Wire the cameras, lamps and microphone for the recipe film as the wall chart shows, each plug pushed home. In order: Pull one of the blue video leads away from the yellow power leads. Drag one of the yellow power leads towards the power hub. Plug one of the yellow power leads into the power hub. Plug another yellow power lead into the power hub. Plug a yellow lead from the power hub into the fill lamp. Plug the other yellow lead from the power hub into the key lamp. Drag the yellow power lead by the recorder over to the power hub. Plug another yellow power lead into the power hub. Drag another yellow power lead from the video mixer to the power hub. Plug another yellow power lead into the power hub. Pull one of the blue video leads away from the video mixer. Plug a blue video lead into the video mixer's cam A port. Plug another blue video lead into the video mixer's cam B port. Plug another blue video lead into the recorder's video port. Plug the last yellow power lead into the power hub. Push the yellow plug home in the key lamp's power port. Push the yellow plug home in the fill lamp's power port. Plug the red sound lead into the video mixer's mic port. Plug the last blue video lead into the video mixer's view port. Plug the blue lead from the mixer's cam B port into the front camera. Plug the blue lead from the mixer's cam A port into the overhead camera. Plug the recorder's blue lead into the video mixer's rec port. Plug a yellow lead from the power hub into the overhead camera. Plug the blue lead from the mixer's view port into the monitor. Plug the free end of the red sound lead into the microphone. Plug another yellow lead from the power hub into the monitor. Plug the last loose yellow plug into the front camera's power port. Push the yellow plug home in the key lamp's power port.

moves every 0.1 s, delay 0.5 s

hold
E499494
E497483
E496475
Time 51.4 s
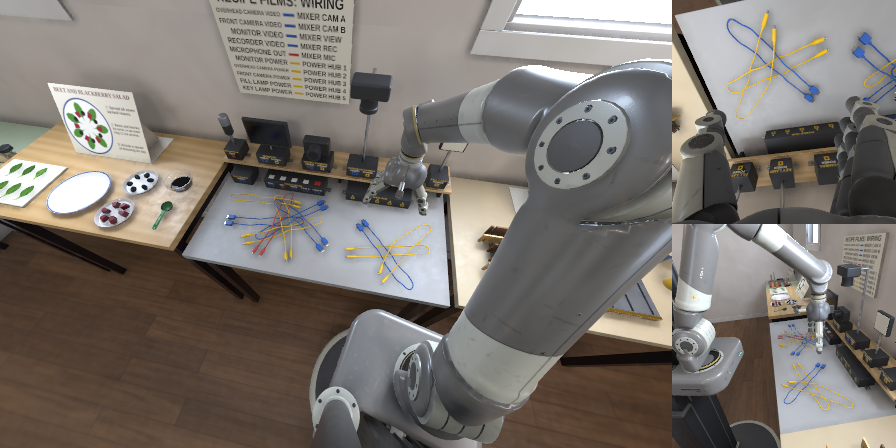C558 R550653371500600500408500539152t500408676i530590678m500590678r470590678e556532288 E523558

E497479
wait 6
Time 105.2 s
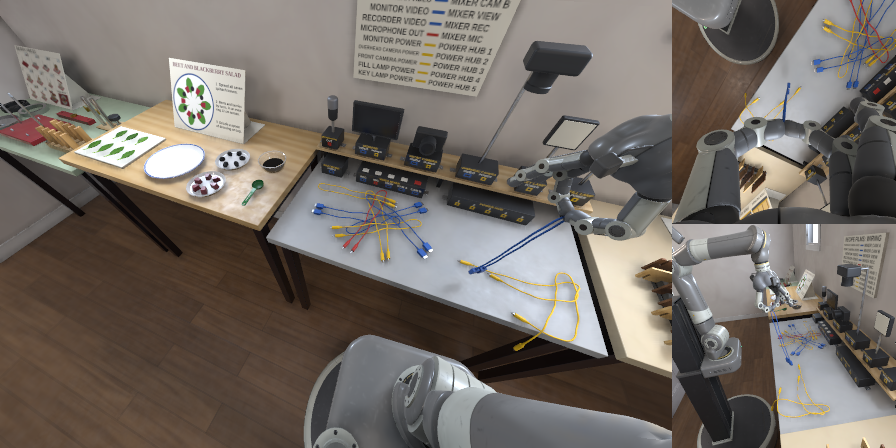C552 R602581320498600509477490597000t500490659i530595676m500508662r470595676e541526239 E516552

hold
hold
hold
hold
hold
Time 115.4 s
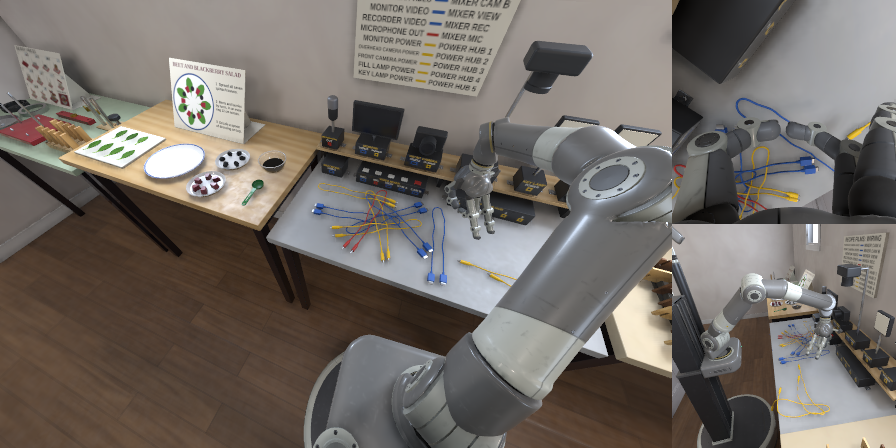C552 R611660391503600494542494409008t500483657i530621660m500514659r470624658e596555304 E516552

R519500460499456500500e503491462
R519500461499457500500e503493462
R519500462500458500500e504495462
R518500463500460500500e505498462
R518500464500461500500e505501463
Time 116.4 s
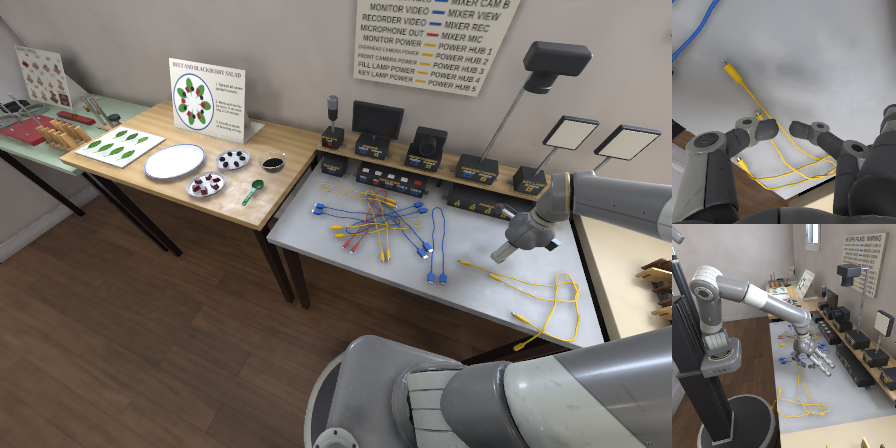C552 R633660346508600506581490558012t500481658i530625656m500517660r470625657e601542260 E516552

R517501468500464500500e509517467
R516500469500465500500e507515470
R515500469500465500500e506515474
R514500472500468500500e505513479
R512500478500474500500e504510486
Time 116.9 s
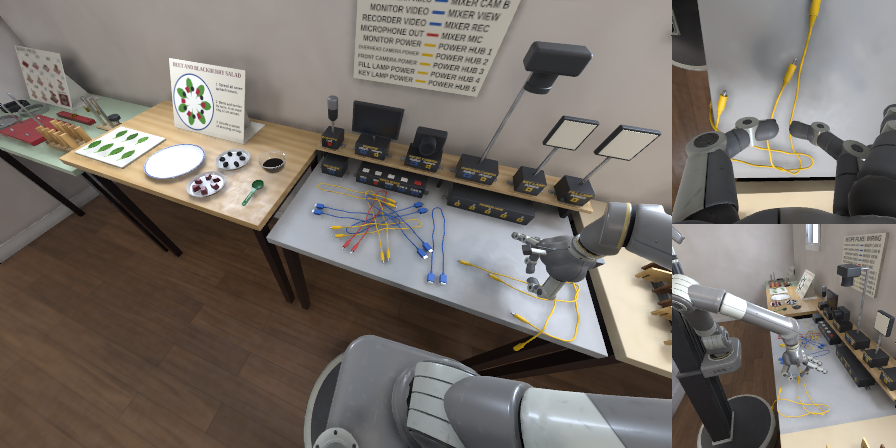C552 R642659327502599511521489597012t500481658i530625656m500517660r470625657e606547238 E516552

R509500483499481500500e503507491
R506501489499487500500e502505495
R503500493499492500500
R502500496
R501500499500499500500
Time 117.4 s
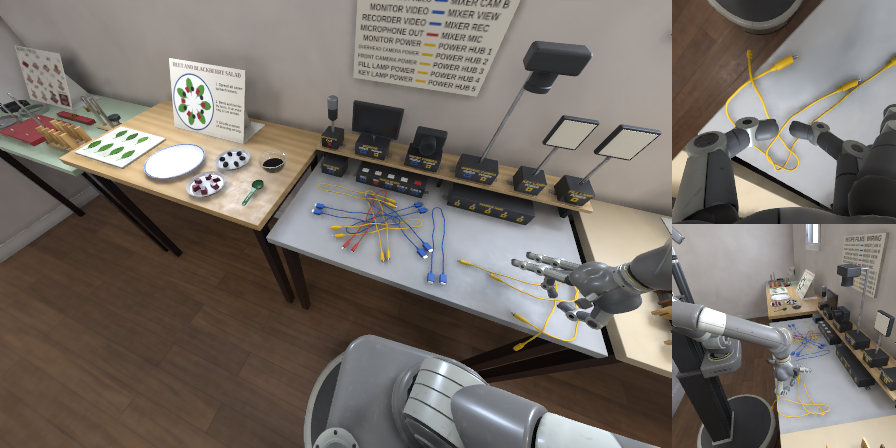C552 R651659310495599511455488589012t500481658i530625656m500517660r470625657e610555221 E516552

hold
hold
R499502500
R497506500500499500500
R495513501500497500500
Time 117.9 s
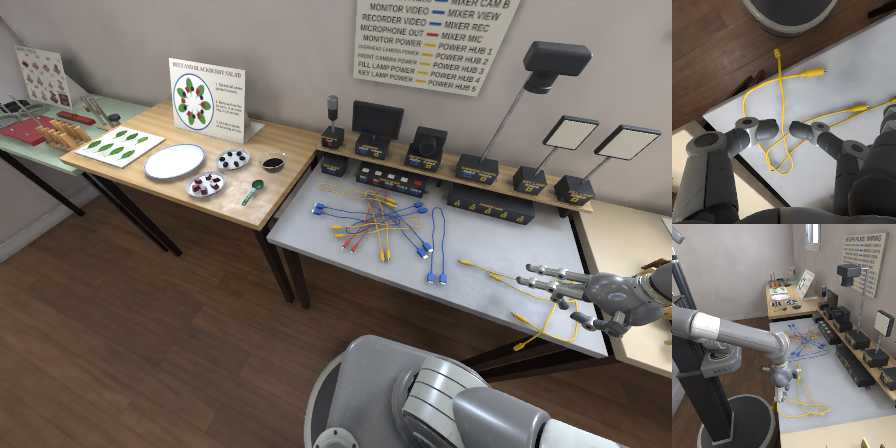C552 R654659303492599509436488576012t500481658i530625656m500517660r470625657e611558218 E516552

R495519502500496500500
R495522502500496500500
R496523501500497500500
R498523501
R500521500e510511500
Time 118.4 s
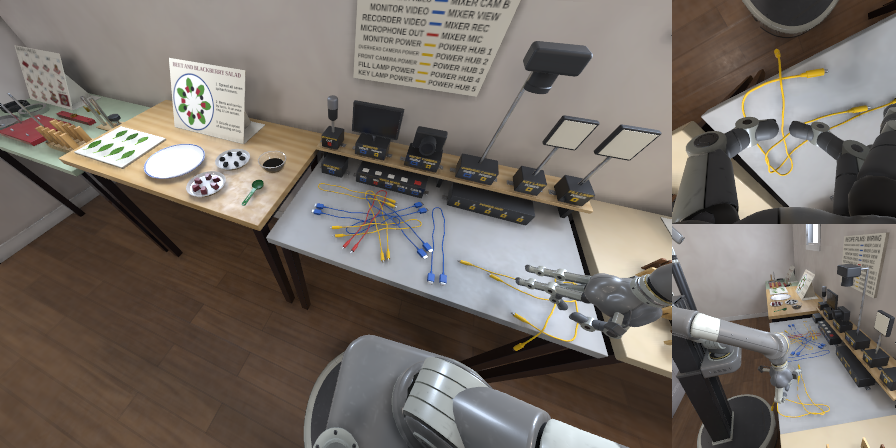C552 R653661304492599509435488575012t500481658i530625656m500517660r470625657e611558218 E516552

R500514500e507509499
R500507499
R500502500
R500501500t500504500m500496500
Rt500505500m500495500
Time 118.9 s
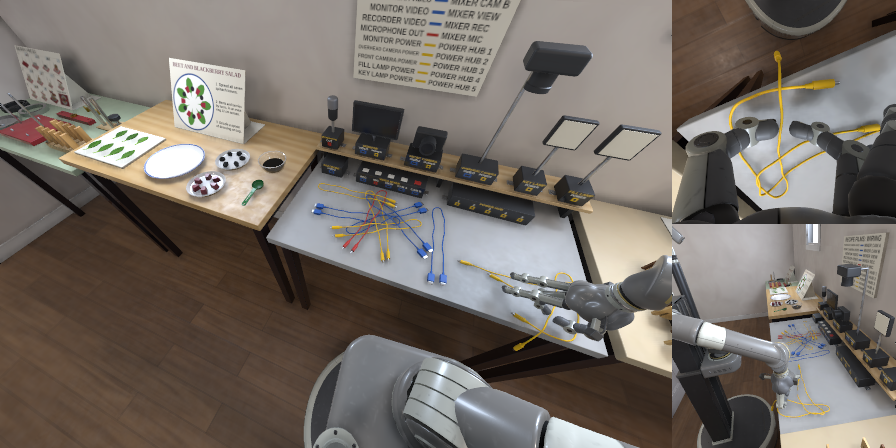C552 R651673304491599509431488571012t500481658i530625656m500517660r470625657e616563219 E516552

Rm500495500
Rt500504501m500495500
Rt500503501m500495500
Rt500503501m500495500
Rt500504500m500494499
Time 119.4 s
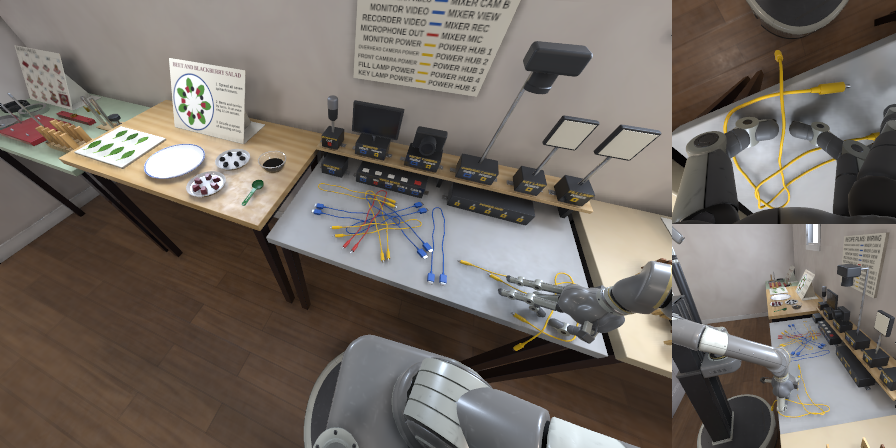C552 R652677304492599509431488571011t500482657i530625656m500516660r470625657e618565219 E516552

Rt500499500m500498499
Rt500508495i500496503m500486491r500498502
Rt500515489i500493506m500474481r500495505
R500500500t500521485i500493506m500467473r500491507
R500493501i500492506m500468475r500491507
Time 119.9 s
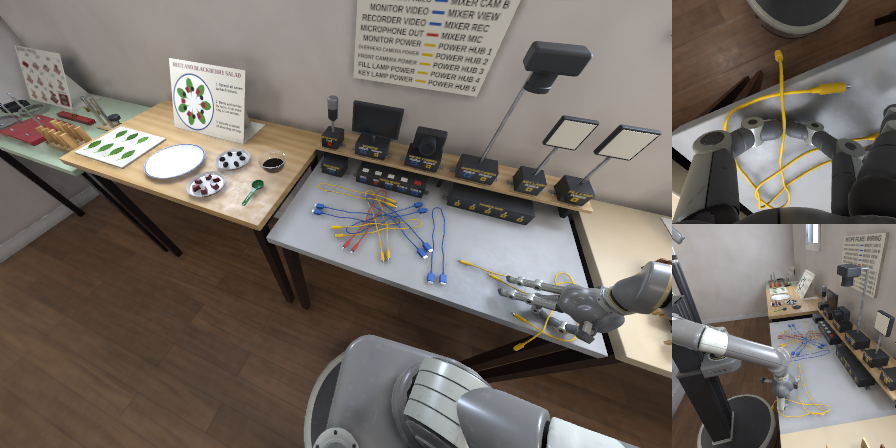C552 R652677304492599509431488571000t500487658i530625656m500510661r470625657e618565219 E516552

R501482502t500519488i500492506r500492506
R502465503i500492506m500469478r500492505
R503450503i500492505r500492505e483481501
R502442504i500492505r500492505e481480502
R503442507500501501500i500492505r500492505e483481506
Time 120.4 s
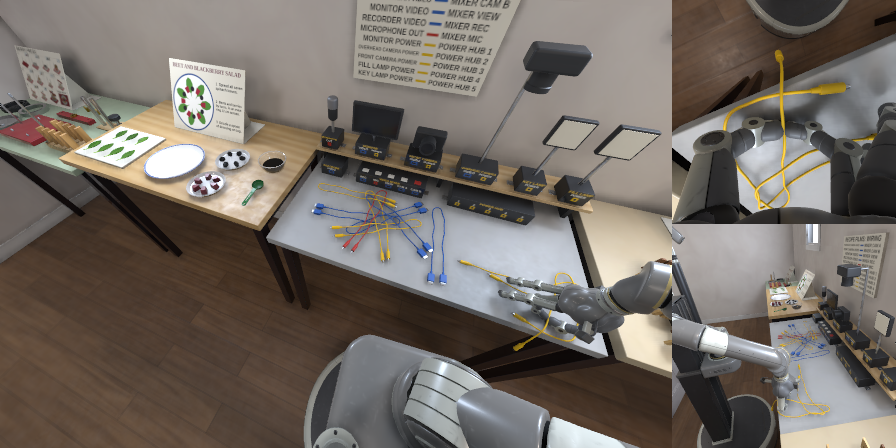C552 R651677304492599509431488571000t500489656i530619662m500508658r470618663e617565219 E516552

R503452516500507501500i500492505r500492505e490484514
R503465528500516501500i500492504r500492504e496486523
R503484543500526501500i500493504r500494503e499485538
R503499555501534501500i500495502r500496502e504489545
R503505559502537500500i500496502r500496502e509496543
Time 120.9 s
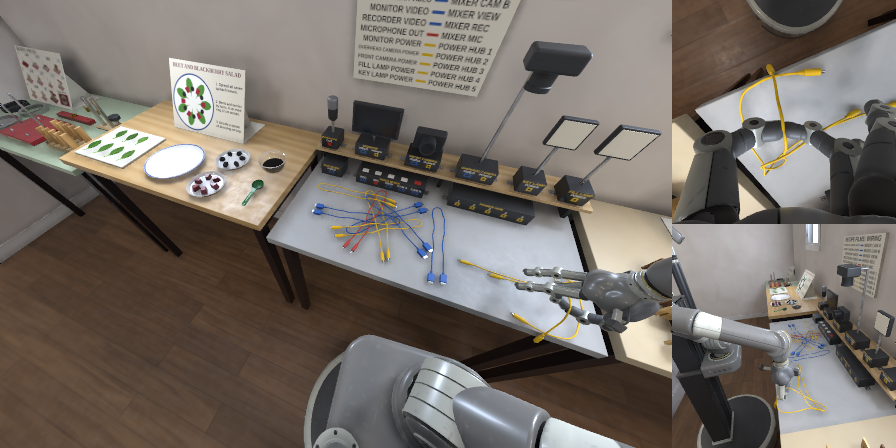C552 R653656306492599509431488571000t500489656i530608669m500508658r470608669e610556219 E516552

R504506557502536500500e510500540
R504511556503536500500e510504541
R505518555503535499500e510507542
R507531543502528498500e514513536
R510546528502519498500
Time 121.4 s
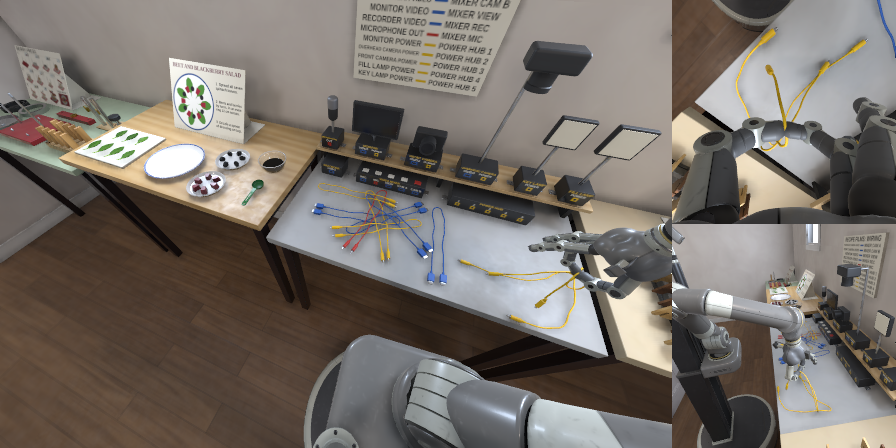C552 R654641324494599512463487592000t500489656i530598675m500508658r470598675e608548234 E516552

R511554512502511499500
R511554501
R508543497
R505529496
R502515498e507508498
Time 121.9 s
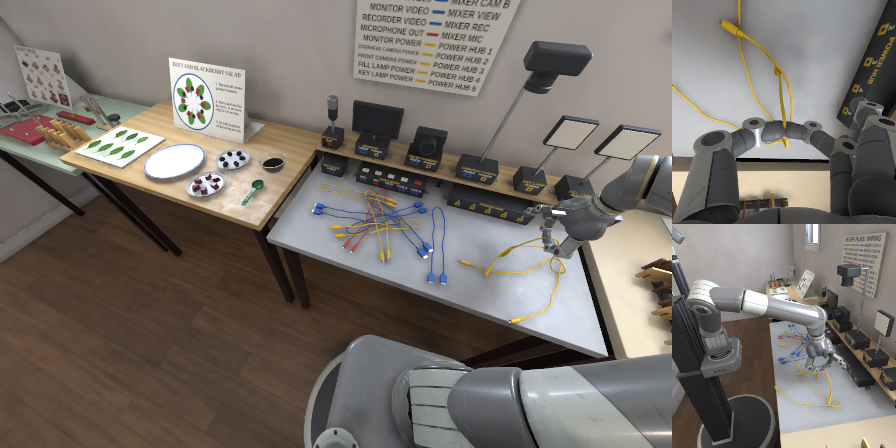C552 R657650353504599515526485595000t500489655i530595676m500508658r470595676e615552258 E516552

hold
R500501499
hold
hold
hold
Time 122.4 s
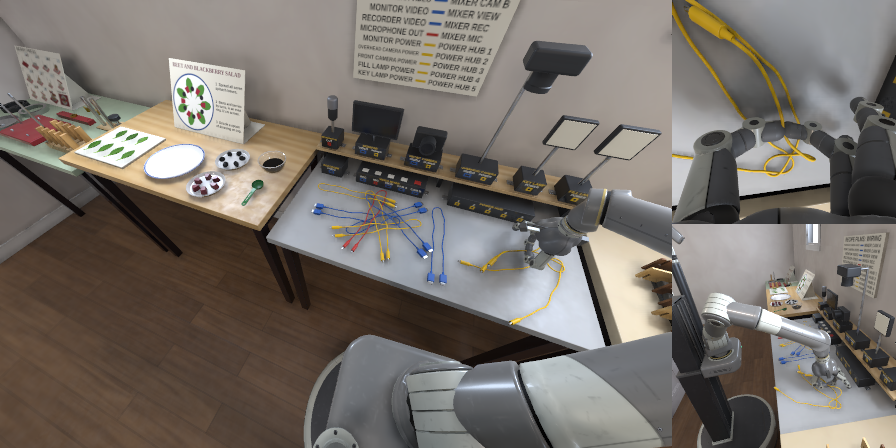C552 R662674356506599516535483592000t500489655i530595676m500508658r470595676e623562264 E516552

hold
hold
hold
hold
Rt500516490i500503499m500472480r500503498
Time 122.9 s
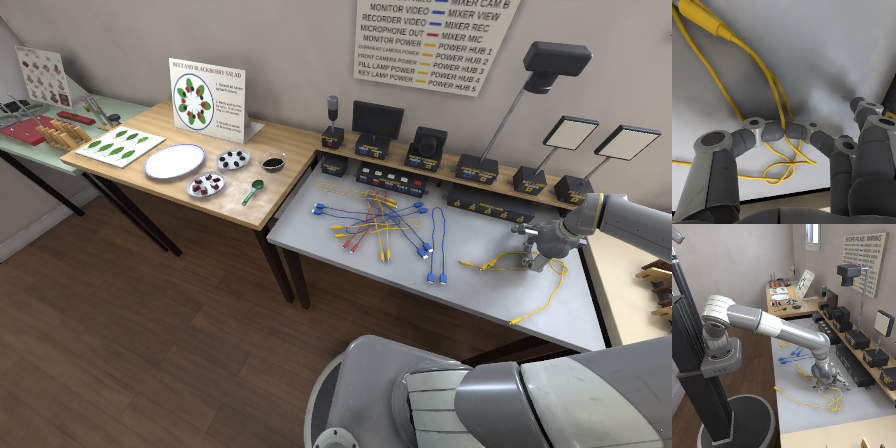C552 R662675356506599516535483592000t500489655i530595676m500508658r470595676e624563263 E516552

Rt500506496i500514492m500486491r500514492
Rt500494501i500517491m500504500r500522487
Rt500490502i500526483m500511501r500521486
Rt500490503i500517488m500512502r500516489
Rt500491502i500510492m500511502r500511491
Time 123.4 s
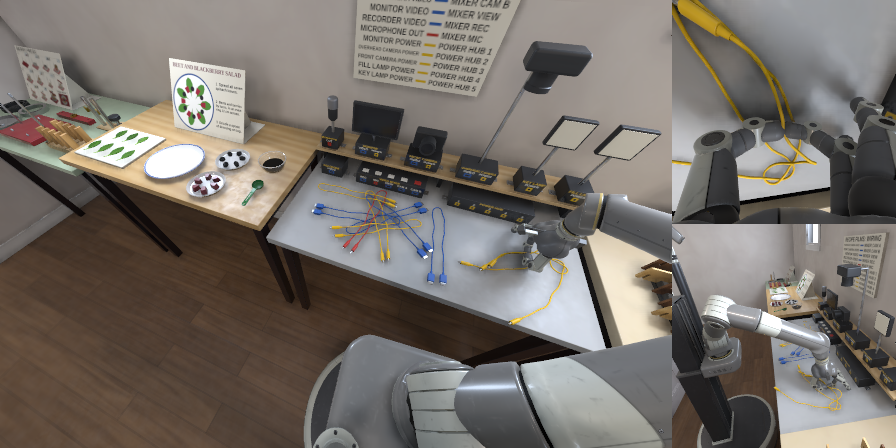C552 R662675356506599516535483592000t500489655i530595676m500508658r470595676e624563263 E516552

Rt500497501i500505496m500504501
Rm500500501
R500496500t500501500m500498500
R500488500
R500478500i500501499
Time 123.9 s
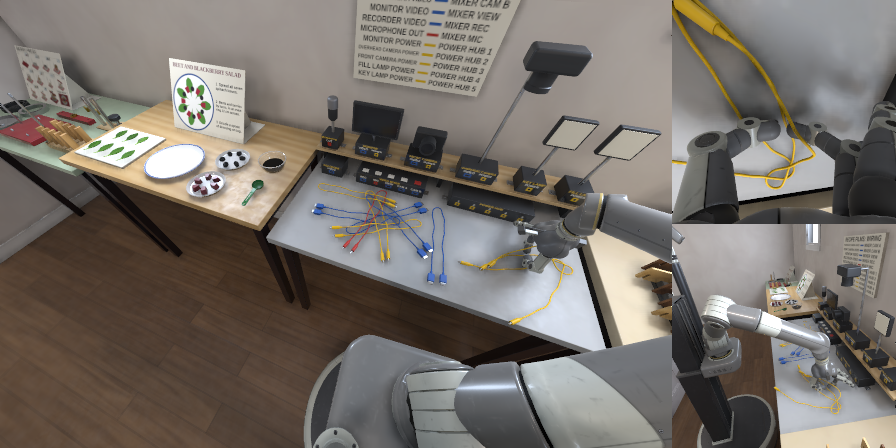C552 R662675356506599516535483592010t500482657i530620661m500516659r470617663e624563263 E516552

R500470500
R500469500
R500475500
R500486500
R500494500
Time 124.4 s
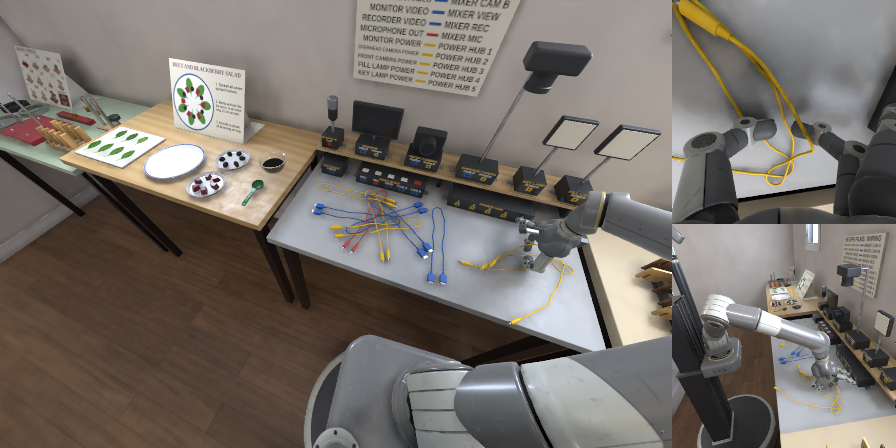C552 R662673356506598516535483592017t500479658i530624657m500519660r470624657e623562263 E516552

hold
R500500500
hold
hold
R500503500t500492500m500509500
